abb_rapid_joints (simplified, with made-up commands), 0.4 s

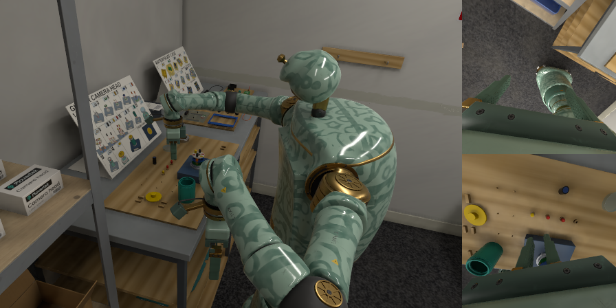R joints 82 49 -66 100 127 -129 86, 508 -268 955, -1 0 -100, 14 -99 0, 20. L joints 109 70 -85 138 143 -119 109, 341 270 1021, 0 0 -100, -1 -100 0, 110. Torso joints 286. Base. Camera 359 801 1586, -5 -87 -50, -100 2 8
T_ROB_R: MoveAbsJ [82.2,48.5,-66.4,99.9,126.9,-128.8,86.2], v10, fine, tool0;
T_ROB_R: g_MoveTo 20.5;
T_ROB_L: MoveAbsJ [108.6,70.4,-84.6,138.1,142.9,-119.4,108.6], v10, fine, tool0;
T_ROB_L: g_MoveTo 110.0;
Set_torso [286.1];
Set_base [0.0,0.0,0.0];

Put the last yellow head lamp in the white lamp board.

T_ROB_R: MoveAbsJ [76.5,40.9,-63.1,89.2,116.6,-125.7,78.7], v150, fine, tool0;
T_ROB_R: g_MoveTo 23.5;
T_ROB_L: MoveAbsJ [108.6,70.4,-84.6,138.2,142.9,-119.4,108.6], v10, fine, tool0;
